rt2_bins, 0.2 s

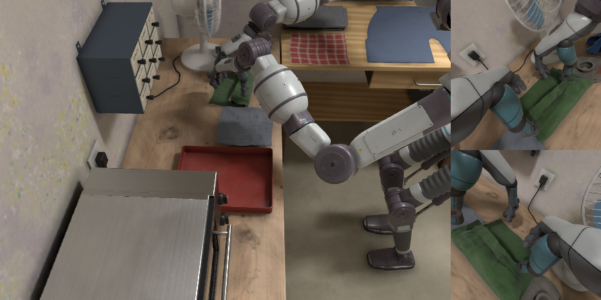R 793 -262 855, 7 15 -99, 97 23 10, 36, tips 21 29 153, 30 86 155, 6 86 154. L 786 -125 890, -1 -7 -100, -89 46 -2, 97, tips 22 0 153, 30 -117 155, 6 -116 154. Base. Camera 677 1075 1855, 8 -67 -74, -100 -7 -4

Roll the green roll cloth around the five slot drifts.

0 128 128 128 128 128 128 176 128 128 128 128 128 128 128 128 128 117 125 125 128 130 152 45 128 129 128 128 128 128 128 128 128 128 128 128
